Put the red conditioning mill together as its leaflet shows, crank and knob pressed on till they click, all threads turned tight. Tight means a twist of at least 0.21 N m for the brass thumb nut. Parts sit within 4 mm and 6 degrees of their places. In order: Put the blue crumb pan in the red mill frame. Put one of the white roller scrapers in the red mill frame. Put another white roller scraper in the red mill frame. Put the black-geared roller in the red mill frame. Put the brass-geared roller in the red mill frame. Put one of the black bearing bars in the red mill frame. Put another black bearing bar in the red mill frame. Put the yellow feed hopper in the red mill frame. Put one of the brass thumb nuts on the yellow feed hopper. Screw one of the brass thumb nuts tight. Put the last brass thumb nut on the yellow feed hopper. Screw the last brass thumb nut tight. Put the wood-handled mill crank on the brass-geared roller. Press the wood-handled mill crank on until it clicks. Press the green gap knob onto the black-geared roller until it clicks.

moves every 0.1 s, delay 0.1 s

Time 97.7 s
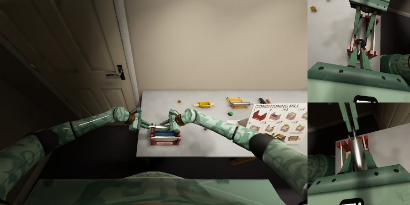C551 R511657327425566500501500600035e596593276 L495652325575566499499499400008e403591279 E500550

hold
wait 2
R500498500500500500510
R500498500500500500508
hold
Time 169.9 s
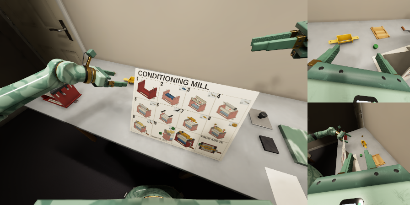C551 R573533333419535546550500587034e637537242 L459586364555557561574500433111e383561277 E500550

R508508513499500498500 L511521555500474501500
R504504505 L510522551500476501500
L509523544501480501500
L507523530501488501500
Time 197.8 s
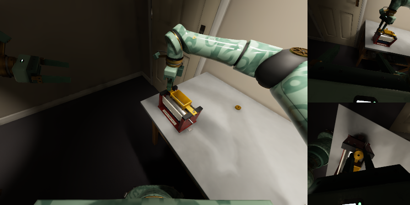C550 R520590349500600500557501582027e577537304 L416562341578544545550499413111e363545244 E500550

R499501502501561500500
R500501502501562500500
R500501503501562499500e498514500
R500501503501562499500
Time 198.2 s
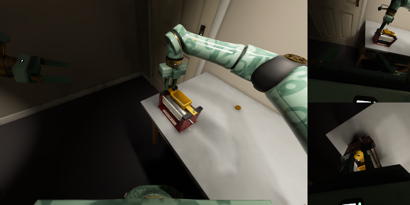C550 R520590349499600499600501508027e577542304 L416562341578544545550499413111e363545244 E500550

R501501503501561499500
R501501503501561499500
R502501502500561499500
R502501502500562499500e498505500
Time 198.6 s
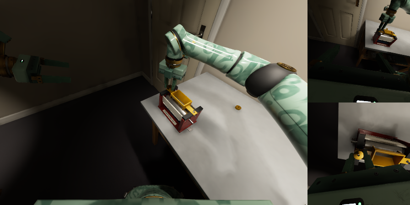C550 R520590349499600500570501428027e576547304 L416562341578544545550499413111e363545244 E500550

R502501502500562499500e499501500
R503501502500562498500e499498501
R503501501500561498500e499499501
R503501501500561499500e500500500
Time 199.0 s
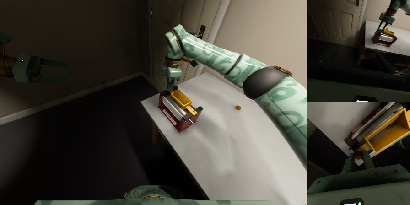C550 R520590349499600500488500401027e576547304 L416562341578544545550499413111e363545244 E500550

R503501500500561499500
R503501500499558499500
R502501499499538499500
R502501499
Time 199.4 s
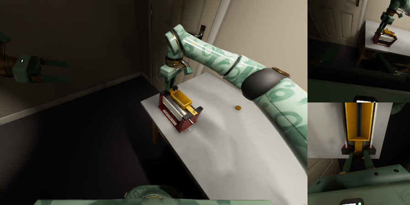C551 R520590349499600500419500441027e575549304 L416562341578544545550499413111e363545244 E500550

R502501499500503500500
hold
hold
R502501499500500499510
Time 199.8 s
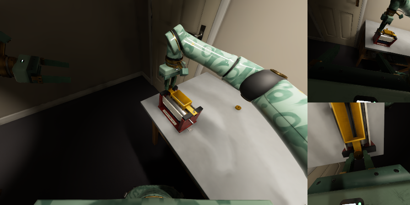C551 R520590349499600500416500446027e575549304 L416562341578544545550499413111e363545244 E500550

R502501499499500499509
hold
R500500499500500500500
R500499499501496500500
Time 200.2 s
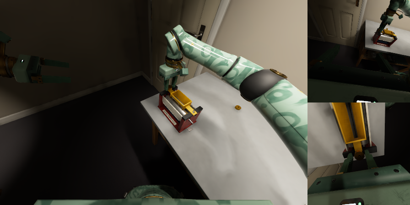C551 R520591349500600500416500446036e575549304 L416562341578544545550499413111e363545244 E500550

R500499499500476501500
R500499500500453501500
R500499500500442501500
R500499499500440500500
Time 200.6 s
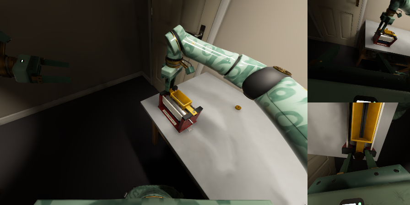C551 R520591349499600500458500409036e576546304 L416562341578544545550499413111e363545244 E500550

R501499500500439500500
R501499500500439501500
R500499500500440501500
R500499499500440501500
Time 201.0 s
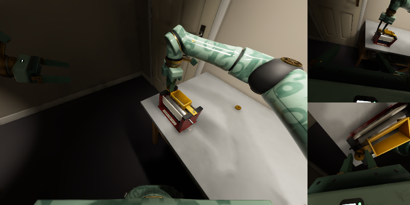C551 R520590349500600500544500410036e576540304 L416562341578544545550499413111e363545244 E500550

R500499499500440501500e501493500
R500499499500439501500
R500499500500439500500
R500498500501439500500
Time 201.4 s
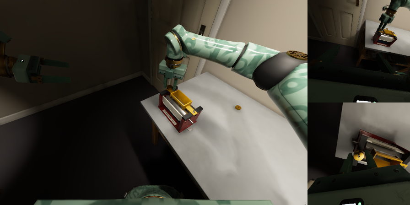C551 R520590349500600500597500477036e576537304 L416562340578544545550499413111e363545244 E500550

R500499499500440501500
R501499499500440501500
R501499500500440501500
R500499500500439501500
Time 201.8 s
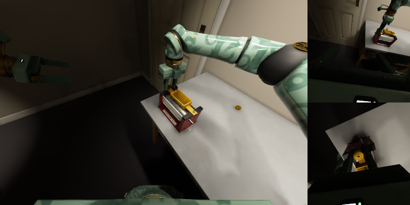C551 R520590349500600500579500561036e577532303 L416562341578544545550499413111e363545244 E500550

R500499499500440500500
R500499499500440500500
R500499499500439501500e500497500
R500499500499439501500
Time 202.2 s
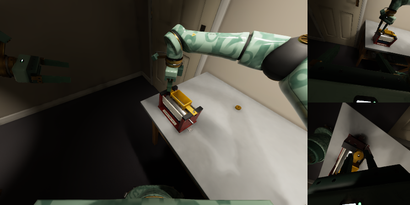C551 R520590349500600500503500600036e576530303 L416562341578544545550499413111e363545244 E500550

R500500500499440500500
R500499500500440500500
R500499499500439501500
R500499499500439501500
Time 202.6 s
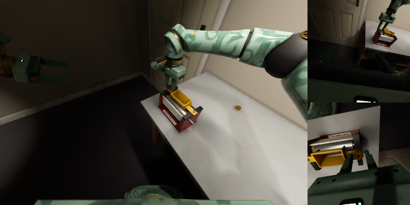C551 R520590349500600500424500566036e576527303 L416562340578544545550499413111e363545244 E500550

R500499499500440501500
R500499499500444500464
R500499500500464500500
R500499499500486500500
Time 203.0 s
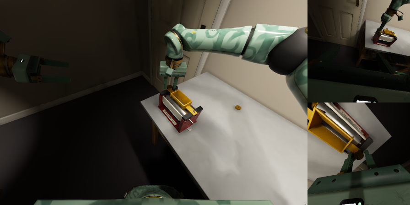C551 R520590349500600500400500497028e575525303 L416562340578544545550499413111e363545244 E500550

hold
R500500499500504500500
R500500499500525500500
R500500499500547500500
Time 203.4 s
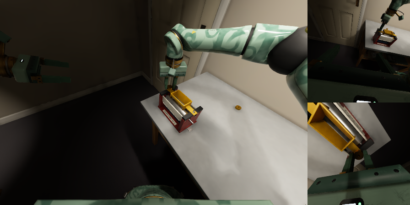C551 R520590349500600500400500509028e575525303 L416562340578544545550499413111e363545244 E500550

R500499499500558500500
R500499499500560499500
R500499499500560499500e501509501
R500499499500560500500
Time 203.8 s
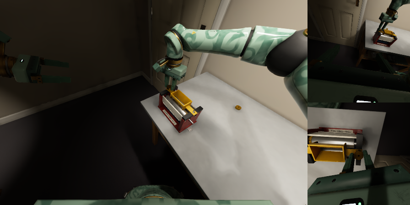C551 R520590349500600500442500581028e576528303 L416562340578544545550499413111e363545244 E500550

R500499499500561500500
R500499500500561500500
R500499500500560500500
R500499500500560500500
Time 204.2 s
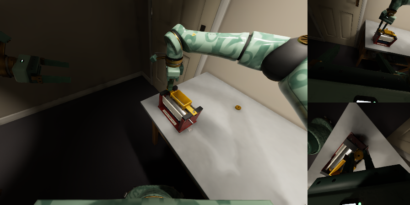C551 R520590349500600500526500597028e576531303 L416562341578544545550499413111e363545244 E500550

R500499500500560499500
R500499500500560499500
R500499500501560499500
R500499500501561499500
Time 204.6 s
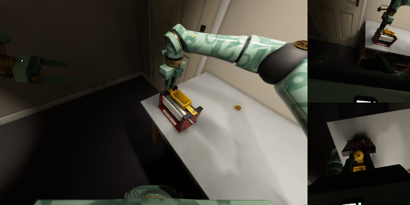C551 R520590349500600499591500541028e576533304 L416562341578544545550499413111e363545244 E500550

R500499500501560499500
R500499500501560499500
R500499500500560499500
R500499500500561500500e500513501
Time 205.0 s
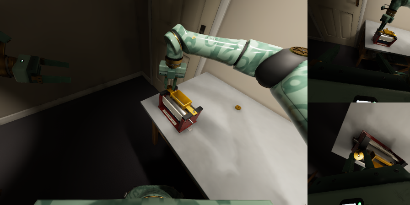C551 R520590349500600500590500456028e577537304 L416562341578544545550499413111e363545244 E500550

R500499500500560499500
R500499500500560499500
R500499500500560499500
R500499500500561500500
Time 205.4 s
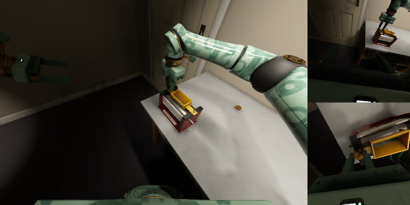C551 R520590349500600500524500403028e576541304 L416562340578544545550499413111e363545244 E500550

R500499500500561500500
R500499499500560499500
R500499499500560499500
R500499499500556500500
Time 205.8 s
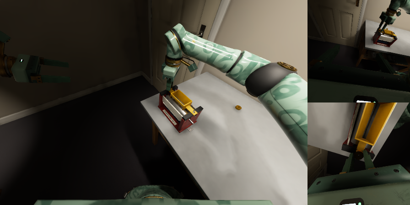C551 R520590349500600500439500420027e576545304 L416562340578544545550499413111e363544244 E500550

R500499499500536500500
hold
hold
hold
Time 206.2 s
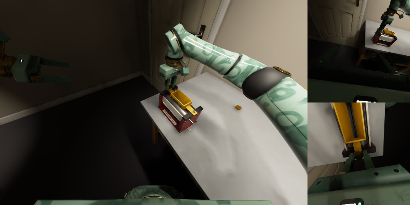C551 R520590349499600500418499443027e575547304 L416562340578544545550499413111e363545244 E500550

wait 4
R500499498500500500510
R500499498500500500509
R500499499
hold
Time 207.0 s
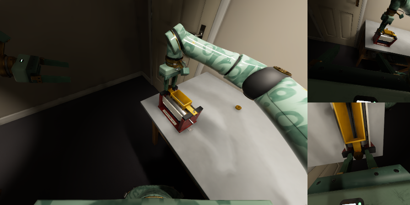C550 R520589348499600500418499443036e575547304 L416562340578544545550499413111e363545244 E500550

R500500500500487500500
R500499499500463500500e500496500
R500499499500446500500
R500499500501441501500
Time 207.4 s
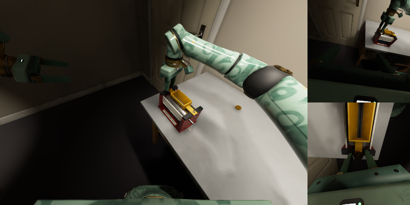C551 R520590348500600500451500413036e575546304 L416562340578544545550499413111e363545244 E500550

R501499500500440501500
R501499500500439501500
R501499500500439500500
R500499499500440500500
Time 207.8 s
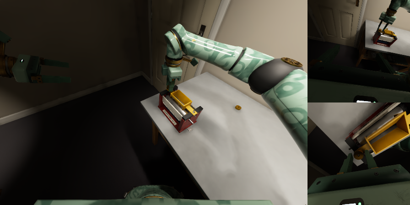C551 R520590349500600500537500407036e576540304 L416562340578544545550499413111e363545244 E500550

R500499499500440501500
R500499499500440501500
R501499500500439501500
R500500500500439501500
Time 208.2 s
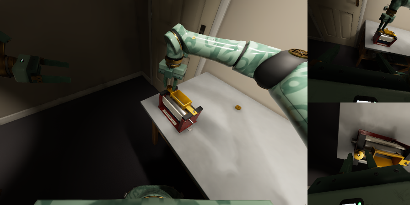C551 R520590348500600500595500469036e577536304 L416562340578544545550499413111e363545244 E500550

R500499500500440501500
R500499499500440500500e499495500
R500499499500439500500
R500500499500439501500
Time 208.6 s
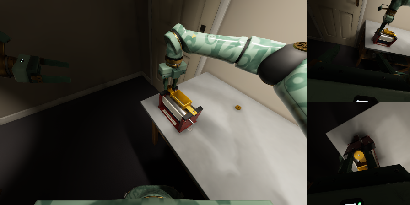C551 R520590348500600500584500555036e576533304 L416562340578544545550499413111e363545244 E500550

R500499500500440501500
R501499500500440501500
R500499500500440500500
R500499500500440500500
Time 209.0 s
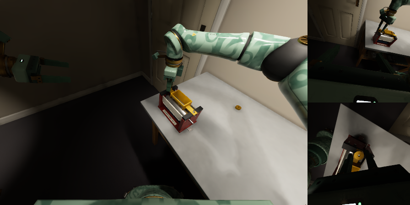C551 R520590349500600500511500599036e576529303 L416562340578544545550499413111e363545244 E500550

R500499499500439501500
R500500499499439501500
R501499499499440500500
R500499500500440500500
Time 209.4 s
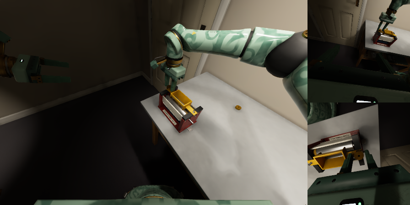C551 R520590348500600500430500572036e575527303 L416562340578544545550499413111e363545244 E500550

R500499500500440501500
R500499499500439501500
R500499499500452500464
R500500499500476500500
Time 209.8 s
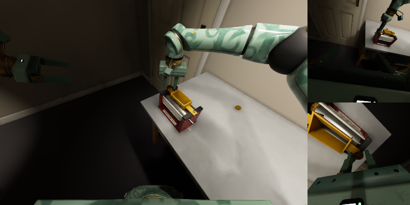C551 R520590348500600500400500498028e575525303 L416562340578544545550499413111e363545244 E500550

hold
hold
R500500500500514500500
R500500500500537500500
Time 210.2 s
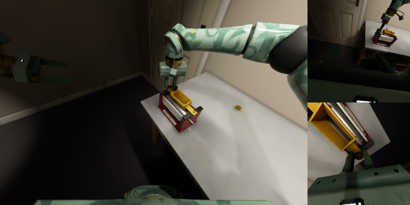C551 R520590348500600500400500499028e575525303 L416562340578544545550499413111e363545244 E500550

R500500500500554500500e501509502
R500500500500559499500
R500500500500560499500
R500500500500560499500
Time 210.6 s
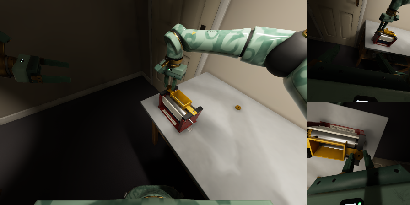C550 R520590349500600500431500573028e576528303 L416562341578544545550499413111e363545244 E500550

R500500500500561500500
R501500499500561500500
R501499499500560499500
R501499499500560499500
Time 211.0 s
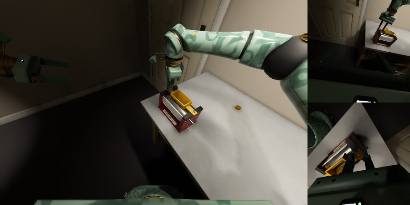C551 R520590349500600500513500599028e576530303 L416562340578544545550499413111e363545244 E500550

R500499499500560499500
R500499499500561500500
R500499499500561500500
R500499498500560499500
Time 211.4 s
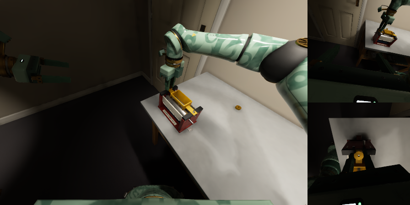C551 R520590349499600500585501553028e576532303 L416562340578544545550499413111e363545244 E500550

R500499498500560499500e500511501
R500499498500560499500
R500499498500560499500
R500499498500560499500
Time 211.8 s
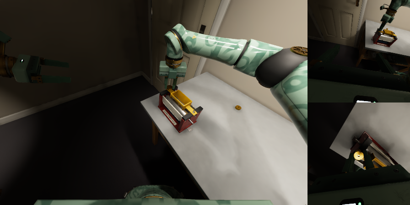C551 R520590349499600500595501469028e577537304 L416562341578544545550499413111e363545244 E500550

R500499498500560499500
R499499498500560499500
R499499498499561500500
R499499498499561500500
